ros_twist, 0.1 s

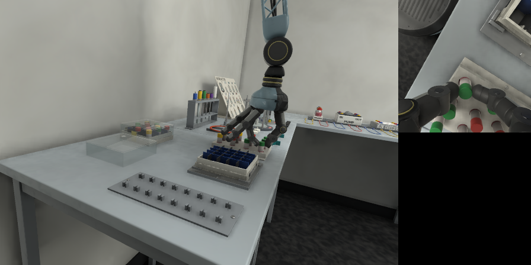R 461 -123 58, 0 0 -100, 86 50 0, 15, tips 0 -19 175, 30 119 162, 0 19 176, -30 127 155. Camera 352 608 235, 41 -88 -23, -89 -44 9

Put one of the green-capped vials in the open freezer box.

twist: {linear: {x: 0.000, y: 0.000, z: 0.064}, angular: {x: 0.00, y: 0.00, z: 0.00}}
gripper: {position: 0.000}
thumb: {thumb_x: 0.000, thumb_y: 0.000, thumb_z: 0.000}
index: {index_x: 0.000, index_y: 0.000, index_z: 0.000}
middle: {middle_x: 0.000, middle_y: 0.000, middle_z: 0.000}
ring: {ring_x: 0.000, ring_y: 0.000, ring_z: 0.000}
